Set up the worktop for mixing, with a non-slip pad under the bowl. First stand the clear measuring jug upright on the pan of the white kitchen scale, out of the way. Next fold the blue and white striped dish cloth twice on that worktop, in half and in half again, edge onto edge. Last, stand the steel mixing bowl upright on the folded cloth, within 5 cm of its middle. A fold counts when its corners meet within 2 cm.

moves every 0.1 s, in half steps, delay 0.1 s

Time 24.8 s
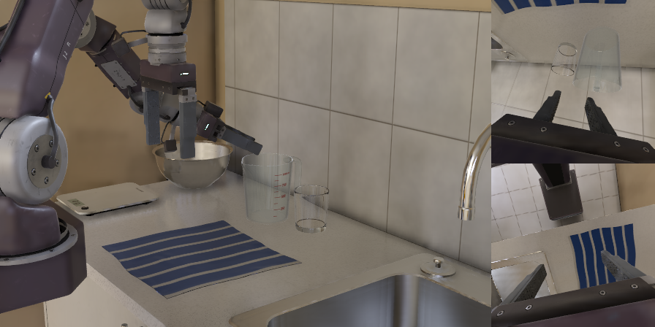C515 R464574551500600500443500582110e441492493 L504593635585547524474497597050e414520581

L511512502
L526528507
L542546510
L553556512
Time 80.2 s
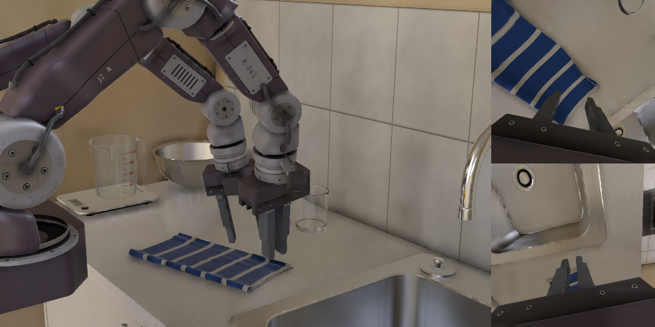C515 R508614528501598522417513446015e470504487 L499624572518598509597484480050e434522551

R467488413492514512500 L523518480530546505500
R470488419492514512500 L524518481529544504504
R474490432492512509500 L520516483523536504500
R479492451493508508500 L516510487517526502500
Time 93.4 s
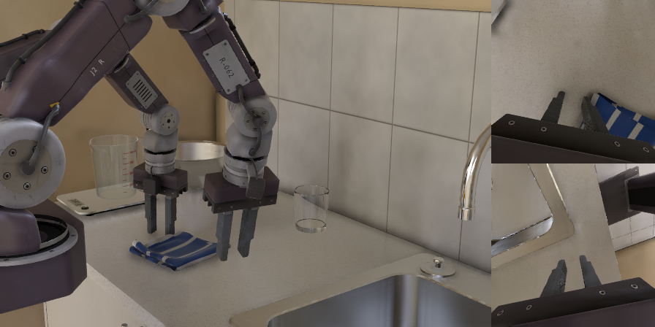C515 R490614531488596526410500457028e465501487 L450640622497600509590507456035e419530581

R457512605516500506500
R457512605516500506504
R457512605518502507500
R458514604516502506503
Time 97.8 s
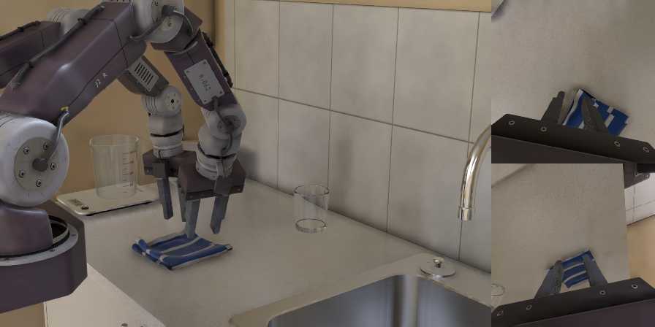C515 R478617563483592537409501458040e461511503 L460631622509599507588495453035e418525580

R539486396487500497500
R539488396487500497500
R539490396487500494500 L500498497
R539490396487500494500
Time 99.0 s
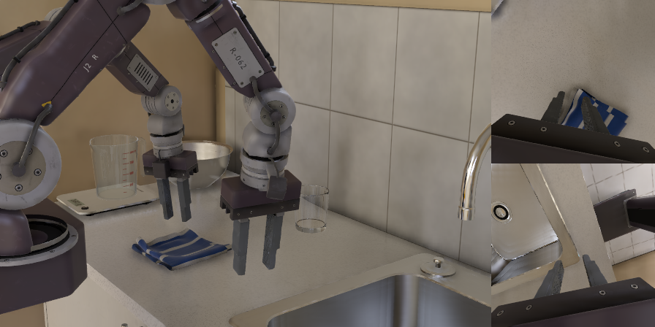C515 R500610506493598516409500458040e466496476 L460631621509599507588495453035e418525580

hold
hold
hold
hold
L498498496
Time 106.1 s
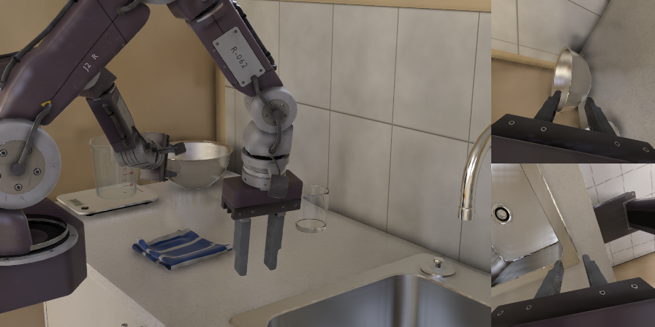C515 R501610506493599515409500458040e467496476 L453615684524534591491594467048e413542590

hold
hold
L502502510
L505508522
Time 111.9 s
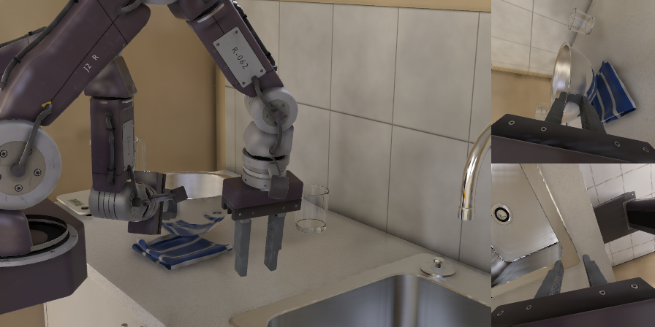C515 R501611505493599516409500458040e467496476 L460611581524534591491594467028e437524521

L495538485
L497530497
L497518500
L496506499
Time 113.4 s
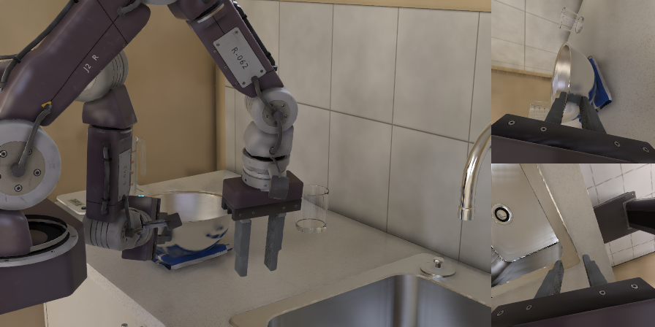C515 R501611505493598516409500458040e467496476 L459619577524534591491594467028e439533515

hold
L499498502500500500520
hold
hold
hold
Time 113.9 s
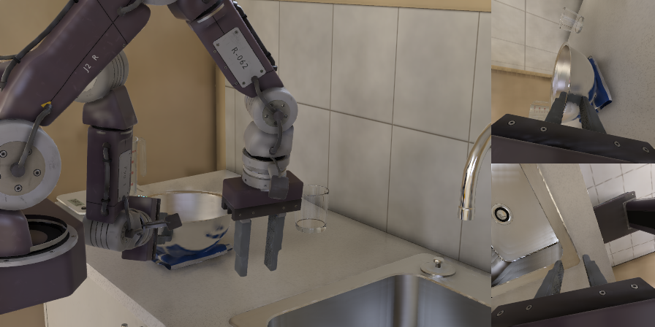C515 R501611505493598516409500458040e467496476 L459619577524533591491594468039e439533516

hold
hold
L495498493
L492494485
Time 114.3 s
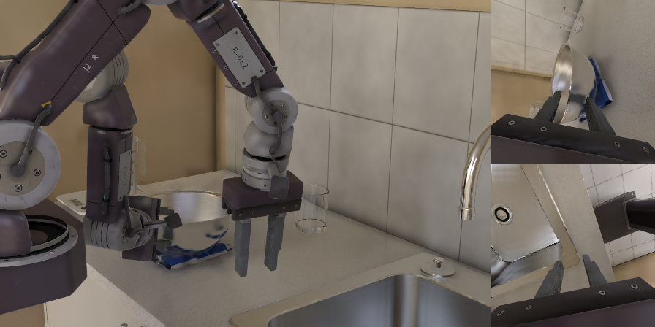C515 R501611505493598516409500458040e467496476 L459619577524533591491594468048e439533516

L489486470
L487478454
L486466451
L491452458
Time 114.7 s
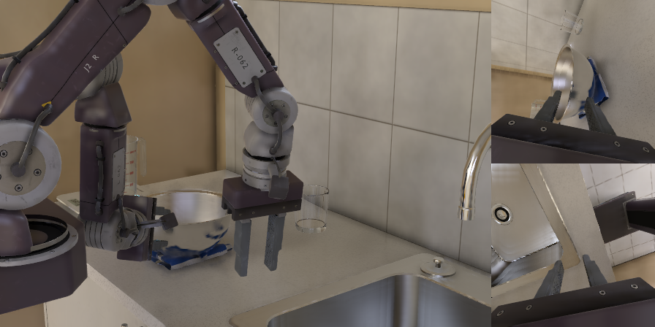C515 R501611505493599516409500458040e467496476 L457617571525534591491594468048e437531510

L499440470
L504432480
L506436487
L503452490500500500500
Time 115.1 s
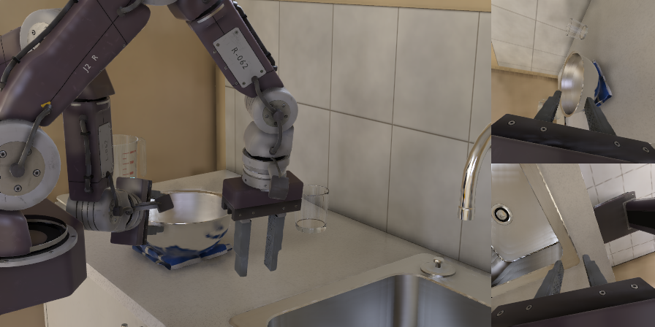C515 R501611505492598516409500458040e467497476 L457605563525534591491594467048e430520506

L500470494
L498486499
hold
hold
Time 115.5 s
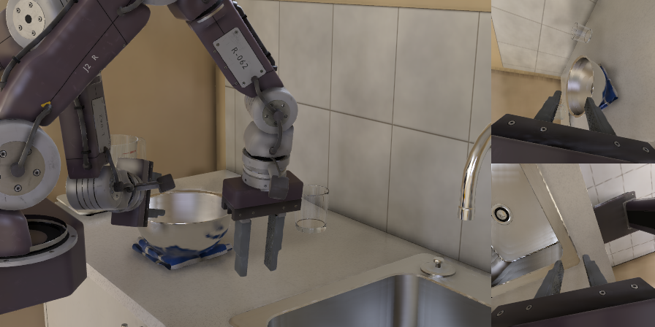C515 R501611505493598516409500458040e467497476 L458598562525534591491594467048e427513507

hold
hold
hold
hold
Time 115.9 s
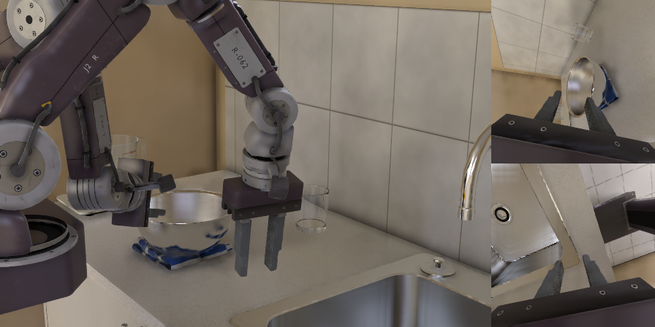C515 R501611505493598516409500458040e467497476 L458598562525534591491594467048e427514507

hold
hold
hold
hold
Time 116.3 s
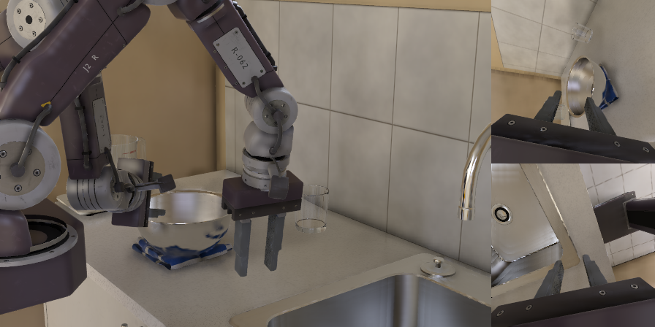C515 R501611505493598516409500458040e467497476 L458598562525534591491594467048e427514507

done
